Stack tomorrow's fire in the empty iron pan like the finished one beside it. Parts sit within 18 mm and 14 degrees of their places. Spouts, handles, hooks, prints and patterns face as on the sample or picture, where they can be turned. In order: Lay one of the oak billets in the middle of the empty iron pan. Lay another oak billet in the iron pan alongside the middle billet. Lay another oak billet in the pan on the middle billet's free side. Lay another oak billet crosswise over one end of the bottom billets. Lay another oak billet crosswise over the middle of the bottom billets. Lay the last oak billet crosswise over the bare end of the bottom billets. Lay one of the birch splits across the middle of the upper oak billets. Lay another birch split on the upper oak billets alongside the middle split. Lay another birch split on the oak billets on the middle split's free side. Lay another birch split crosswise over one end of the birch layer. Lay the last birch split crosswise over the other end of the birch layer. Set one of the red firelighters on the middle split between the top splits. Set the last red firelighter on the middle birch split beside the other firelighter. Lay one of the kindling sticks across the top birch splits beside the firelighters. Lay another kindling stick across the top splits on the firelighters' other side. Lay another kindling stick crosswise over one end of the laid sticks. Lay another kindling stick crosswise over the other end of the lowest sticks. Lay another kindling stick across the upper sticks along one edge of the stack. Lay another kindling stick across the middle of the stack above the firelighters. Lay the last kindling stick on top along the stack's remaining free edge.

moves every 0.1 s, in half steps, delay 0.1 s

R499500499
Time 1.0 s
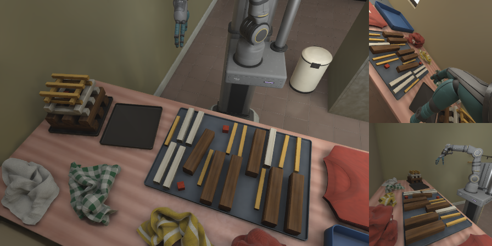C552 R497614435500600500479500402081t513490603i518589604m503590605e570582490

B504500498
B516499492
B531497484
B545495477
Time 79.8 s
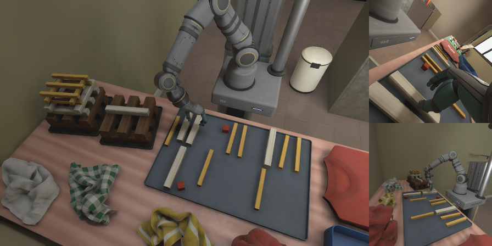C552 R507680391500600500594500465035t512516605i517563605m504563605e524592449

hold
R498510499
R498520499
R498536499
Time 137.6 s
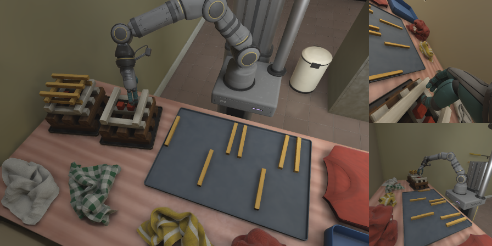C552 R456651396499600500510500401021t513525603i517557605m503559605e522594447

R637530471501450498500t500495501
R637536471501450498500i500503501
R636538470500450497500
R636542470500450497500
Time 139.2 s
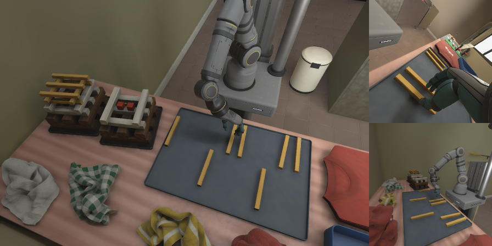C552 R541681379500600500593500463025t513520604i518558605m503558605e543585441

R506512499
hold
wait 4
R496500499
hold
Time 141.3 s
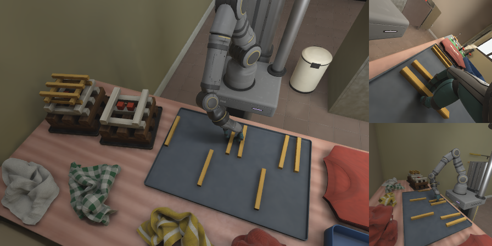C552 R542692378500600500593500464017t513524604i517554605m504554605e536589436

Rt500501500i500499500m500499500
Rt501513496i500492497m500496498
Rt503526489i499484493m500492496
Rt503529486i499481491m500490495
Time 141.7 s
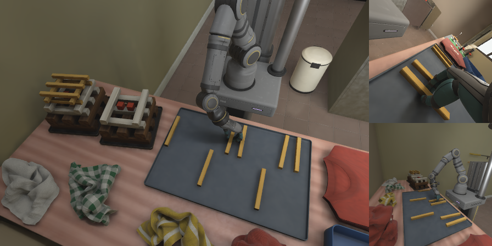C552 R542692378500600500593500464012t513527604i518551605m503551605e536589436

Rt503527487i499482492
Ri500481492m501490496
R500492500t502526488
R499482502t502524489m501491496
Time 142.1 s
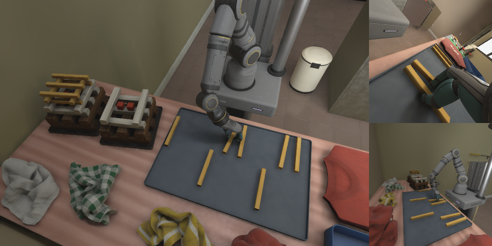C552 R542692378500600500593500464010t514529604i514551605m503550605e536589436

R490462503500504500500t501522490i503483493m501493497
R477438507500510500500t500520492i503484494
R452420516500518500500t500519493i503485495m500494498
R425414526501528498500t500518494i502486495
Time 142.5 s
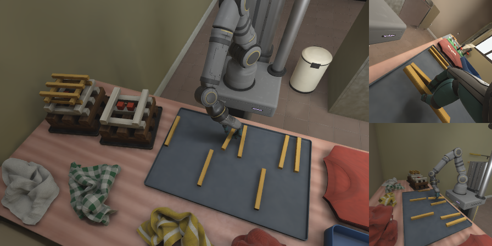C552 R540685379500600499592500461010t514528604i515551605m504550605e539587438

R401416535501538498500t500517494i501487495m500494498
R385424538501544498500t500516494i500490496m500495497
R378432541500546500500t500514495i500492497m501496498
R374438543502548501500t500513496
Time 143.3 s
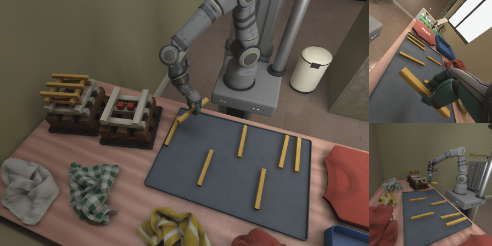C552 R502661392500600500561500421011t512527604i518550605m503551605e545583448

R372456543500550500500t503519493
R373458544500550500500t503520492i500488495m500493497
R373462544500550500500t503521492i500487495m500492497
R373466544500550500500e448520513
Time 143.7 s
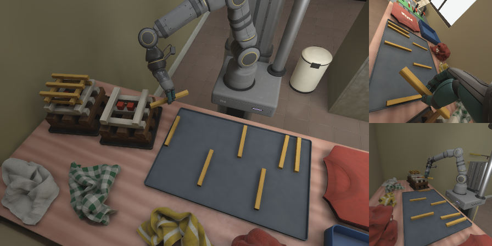C552 R480653400501600500536500407011t512527604i518550605m503551605e539585449

R372472543502550501500
R372478543500550503500
R374488543500548503500t503520493m500493497
R381504540499546502500
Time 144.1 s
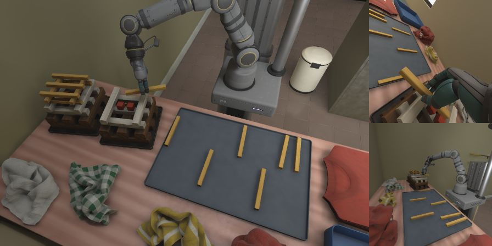C552 R458648407500600500507500400011t512527604i518550605m503551605e530589451

R403520532499538502500t503519493i499489496
R433534522499526502500
R463532512502514501500t502517493m501494497
R485522503t502517494i499489496
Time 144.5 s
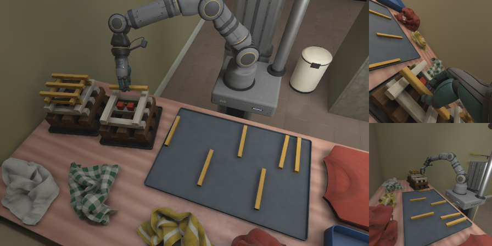C552 R443652413500600500487500401011t513527604i518550605m503551605e520595451

R496510499500502500500t502516494
R500502497t502518493i499488495m500493497
Rt503520492i500487495
hold
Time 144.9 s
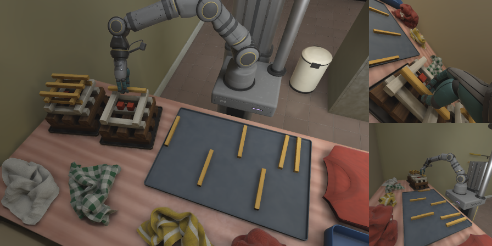C552 R442654413500600500485500401011t513527604i517550605m504551605e519596451

Rt503521492
hold
Rt502520492i498487495
R503500500
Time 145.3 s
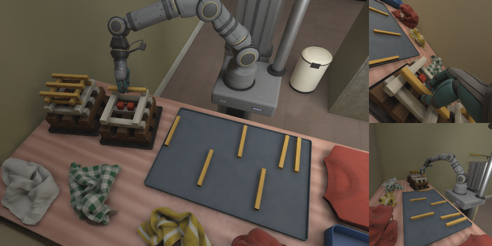C552 R442654413500600500485500401011t513527604i519550605m503551605e519596451

hold
hold
hold
R498508499
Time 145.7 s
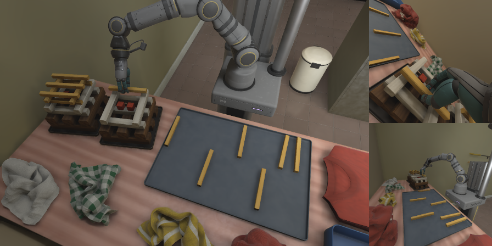C552 R442654413500600500485500401011t513528604i517551605m503551605e519596451

R497518498
R497524498
R497524498t502515495i500490497m500495498
Rt501505499i500497499m500498499
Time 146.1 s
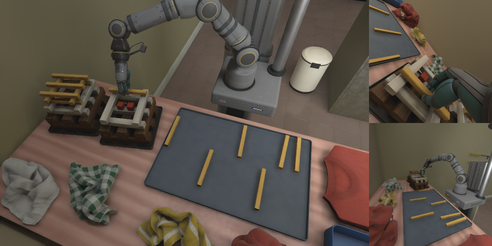C552 R442657413500600500485500401011t513528604i517551605m503551605e518597451

Rt500499500i500501500m500501500
R501500498t500499500m500501500
Rt500499500i500502500m500502500
Rt500498500i500502500m500503500
Rt500495500i500506500m500506500
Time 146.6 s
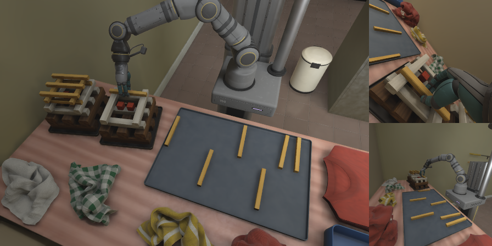C552 R442658413500600500485500401015t513525604i518553605m503553605e518597451

Rt500495500
hold
hold
R500490500
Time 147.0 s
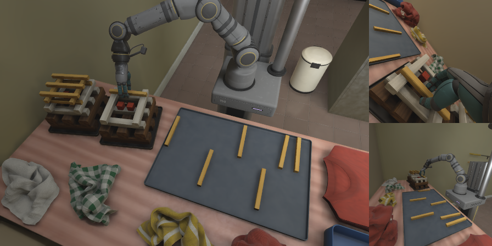C552 R442658413500600500485500401025t513521604i518558605m503558605e518597451

R501476498
R515458487502494501500
R533442470502490501500m500501500
R561450446500482500500
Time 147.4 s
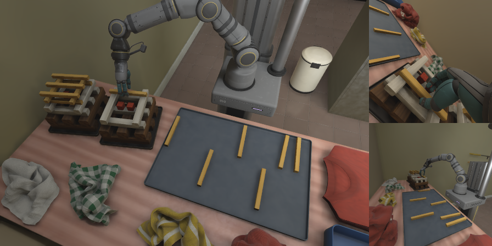C552 R442655412500600500486500401026t513520604i518559605m503558605e519596451

R586470427500474500500
R603496418500468500500
R613512415500466500500
R616520417500468500500
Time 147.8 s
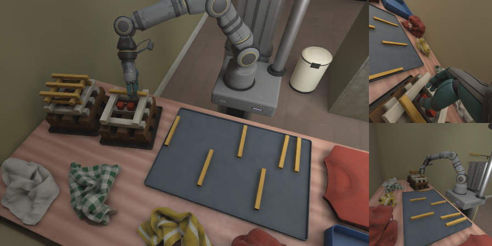C552 R455649402500600500499500400026t513520604i518559605m503559605e526591449

R618524421498466499500
R620526425501466498500
R621528431501466498500
R624528433501468498500
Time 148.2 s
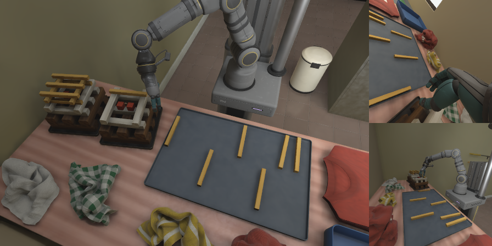C552 R475652389499600500519500402026t513520604i518559605m503559605e535587447

R624530436498468499500
R626530440498468499500
R628530444500466500500
R630530448500466500500
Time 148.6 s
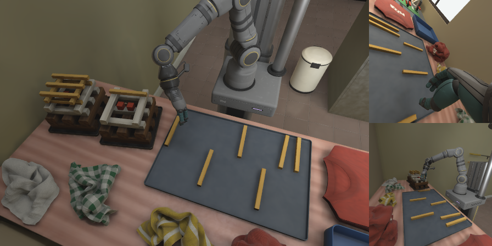C552 R496658377500600500537500407026t513520604i518559605m503559605e542585446

R632528452500466500500
R633530458501468498500
R633528461501468498500
R635528465500468497500
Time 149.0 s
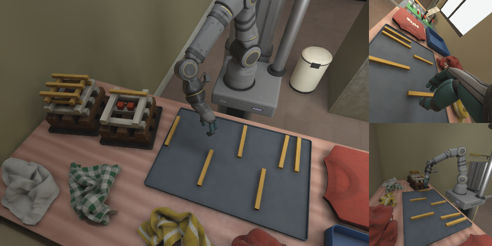C552 R518663369499600500555500416026t513520604i518559605m503559605e547583444

R635528467498468499500
R637528471498468499500
R637528476500470500500
R637526479500470500500
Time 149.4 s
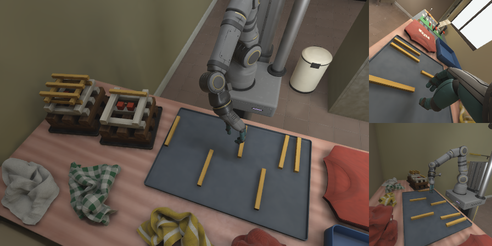C552 R542668363500600500569500428026t513520604i518559605m503559605e550583442

R637526481500470500500
R639526485498470499500
R640526488500470497500
R639528493500470497500
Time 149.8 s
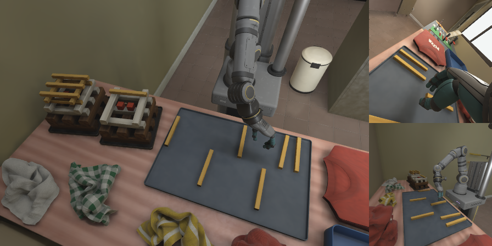C552 R565672360499600500581501442026t513520604i518559605m503559605e551584439

R638528494500470500500
R630530498500472500500
R618530500500476500500
R590530501498482499500
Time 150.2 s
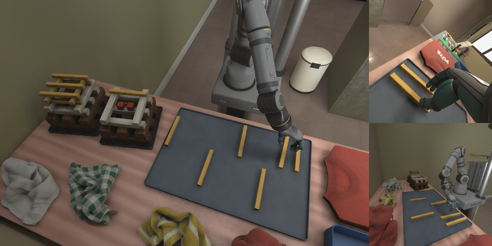C552 R589677359499600501590501457026t513520604i518559605m503559605e550587431

R560528500498488499500
R530520500
hold
hold
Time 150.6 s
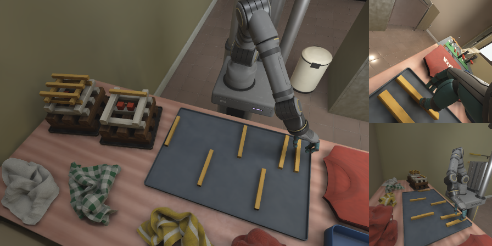C552 R602682359500600500594501465026t513520604i518559605m503559605e551590424

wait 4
R497498500
hold
hold
R497500500
hold
hold
R495508496
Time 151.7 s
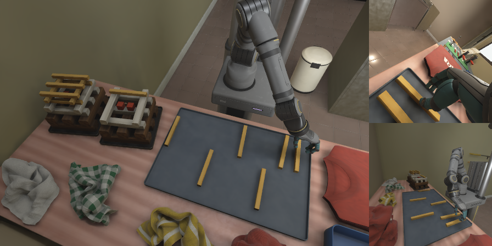C552 R602683359500600500594500465026t513520604i518559605m503559605e551590424

R495518494
R493532492
R496542495
R497540498
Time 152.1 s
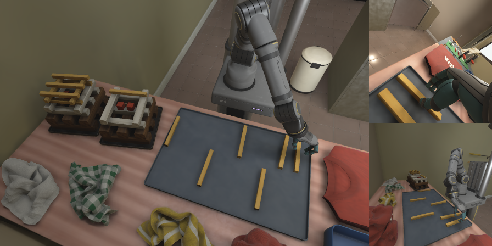C552 R601685358500600500594500465026t513520604i518559605m503559605e550591421

R498530499t500503500i500497500m500497500
R498516499t500505500i500495500m500495500
R497508500i500494500m500495500
Rt500504500i500494500m500495500
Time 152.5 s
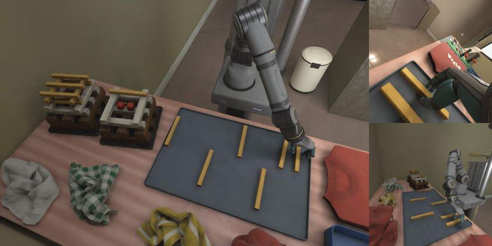C552 R601691358500600500594500465022t513522604i518556606m503557605e548594418

Rt500504500i500495500m500495500
Rt500504500m500496500
Rt500506498i500495498m500498499
Rt502520492i499486494m501495497
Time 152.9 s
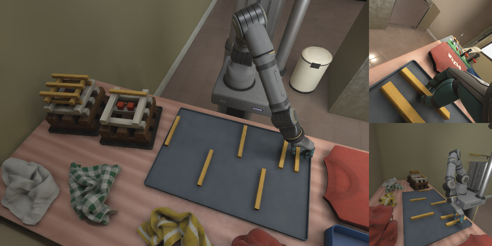C552 R601692358500600500594500465014t513525605i518551606m503552606e548594418

Rt503529486i499481491m501491495
Rt503526488i499483492m500492496
Rt503527487i499480491m500491496
R498494499
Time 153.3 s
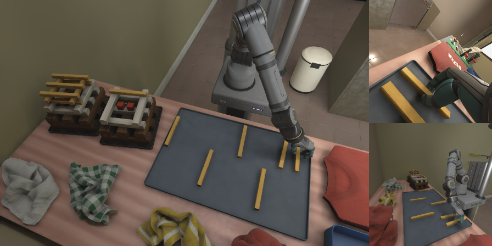C552 R601692358500600500594500465010t513528604i517550605m504551605e548594418

R498484499t503525489i499481492
R490464500500502500500t503524490i497483493m500492497
R476442502500506500500t503522491i495486494
R451426505500512500500t504520492i494489495m500493497
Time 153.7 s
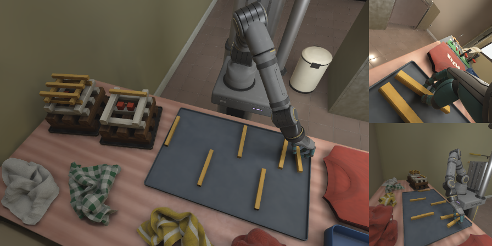C552 R601689358500600500594500465010t512527604i523548605m503552605e548593419

R421422508500518500500t505517494i498489496m501494498
R394428510500522500500t505515495i499490496m501495498
R377440509501526498500t504514495
R370450512501530498500m500496498
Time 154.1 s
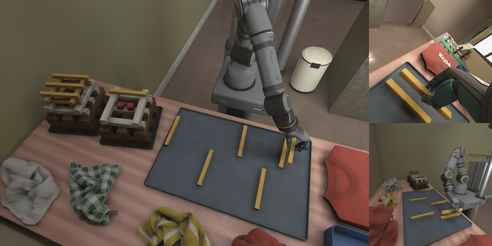C552 R589677359500600500590500456011t513527604i518550605m504551605e550586431

R366458514502530501500t502516494i499488495
R363464514502532501500t502519493i499486495m500495498
R363466514502532501500t503522491i499484493m500494497
R364468517500532500500t503523491i499483493m500493497
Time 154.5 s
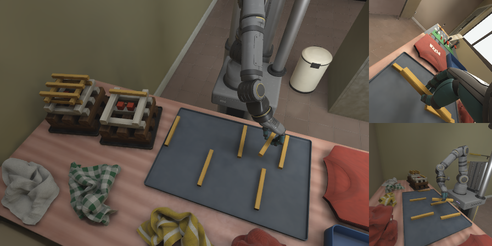C552 R567669361500600500581500441011t513527604i518551605m503551605e553583441

R364470517500532500500
R363472519500532500500
R361472520502532501500t503522491
R363474521502532501500t503521492i499484494m501494498
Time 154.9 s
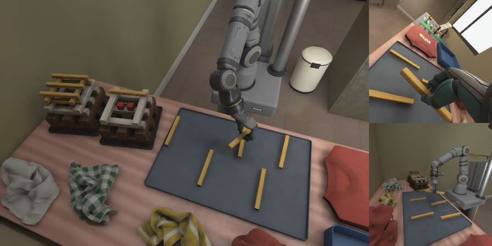C552 R544664364500600500568500427010t513528604i518550605m503550605e553582444

R363474521502532501500t503520492i499485494m501495498
R363476524500532500500t503519493
R363476524500532500500t503518493i500486494
R362478526500532500500i500486495
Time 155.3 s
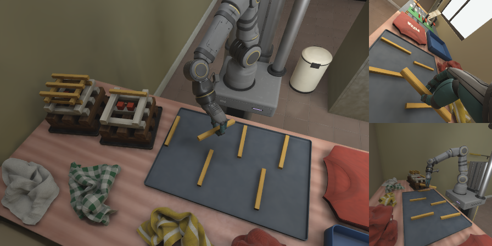C552 R521659367500600500553500415011t513527604i517550605m504551605e549583445

R362478526500532500500t502517494i499487495
R364480527499534502500
R364480530500534503500m500496498e446518502
R364482530502534501500e443522502
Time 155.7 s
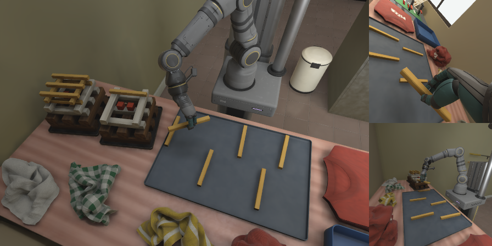C552 R498656372501600500536500407011t514527604i517551605m504550605e541585444

R363484531500534500500
R365486533500534500500
R366486534499534502500
R366488534499534502500t502518493i500486494
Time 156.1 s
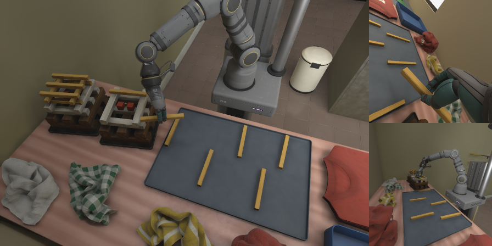C552 R474653377501600500517500401011t513527604i517551605m504550605e531589444

R365492535499534502500
R371498535502532501500
R382504533502530501500t503520492i500485494m500495498
R407508527502524501500t503521492
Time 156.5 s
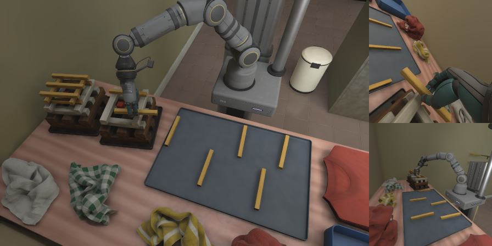C552 R452651383501600500497500400011t513527604i517550605m504551605e520597442

R434514520499516502500i499484494m500494498
R463512509499510502500
R484508505
Rt502519493i501485494m500495498
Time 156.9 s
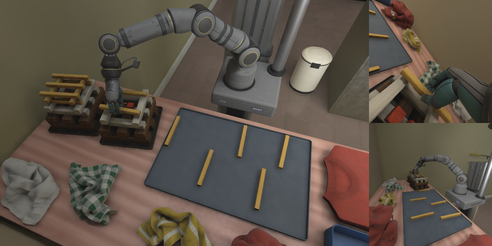C552 R439653387500600500486500401011t513527604i516550605m503550605e512605441

R500500500
Rt502517494i501487495m500497499
Rt502516494
Ri498488495
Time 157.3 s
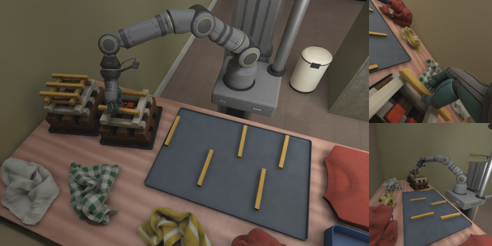C552 R438654387500600500485500401011t513527604i519550605m503551605e512605441

Rt502515495i498489496
hold
R501500498m501496498
hold
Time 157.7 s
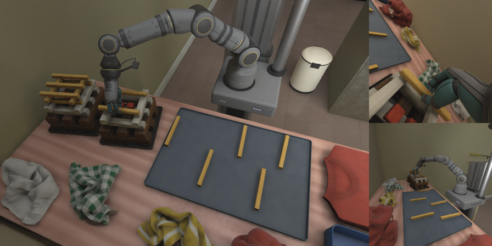C552 R438654387500600500485500401011t513527604i518550605m503551605e512605441

hold
Rt502517494i499488495
Rt503518494i499487495
Rt503519493i499486495m500495498
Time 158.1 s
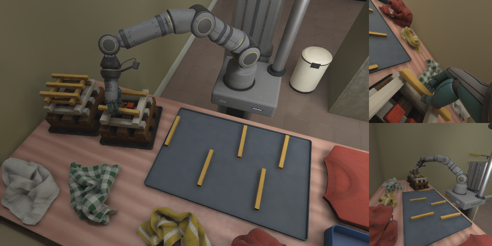C552 R438654387500600500485500401011t513527604i518550605m504551605e512605441

R501500498t503520493
R503508500500498500500i500486494
R504518498t502518493
R503524500t502517494
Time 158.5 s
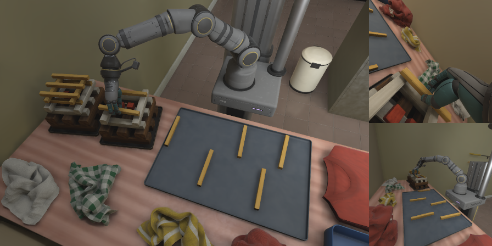C552 R438654387500600500485500401011t513527604i517550606m503551605e512605441

R501522498t502513496i499490497m500497499
Rt501505499i499497499m500499500
Rt500499500i499501500m500501500
Ri500501500m500501500
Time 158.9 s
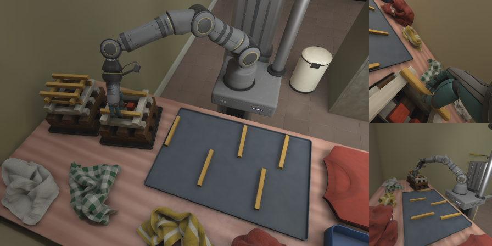C552 R438658387500600500486500401012t513527604i518551606m503551605e512605441

Rt500499500i500502500m500502500
Rt500498500i500502500m500503500
Rt500495500i500507500m500506500
Rt500495500
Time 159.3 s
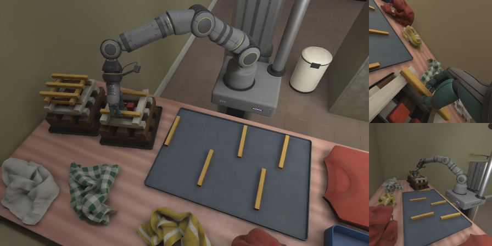C552 R438658387500600500486500401016t513524605i518553606m503553605e512605441

Rt500497500
Ri500501500
R501490498
R501478498
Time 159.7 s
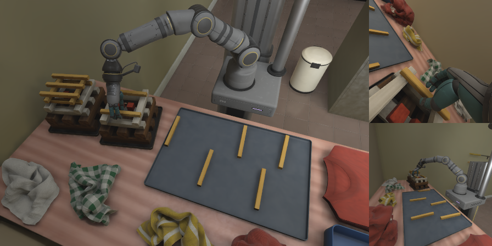C552 R438658387500600500486500401026t513520605i518559606m503558605e512605441

R509454494500506500500
R518430489500514500500
R536426479500526500500t500499500i500501500m500501500
R555446471500536500500
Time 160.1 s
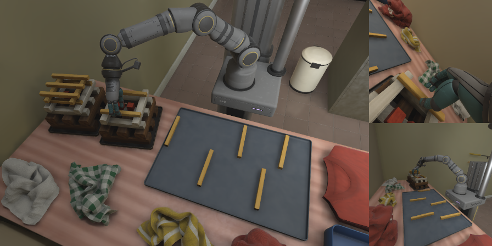C552 R440651386500600500483500401026t513520605i518558606m503558605e514603441

R567474465500544500500
R571496463500546500500
R571510463500548500500
R572520462500548500500
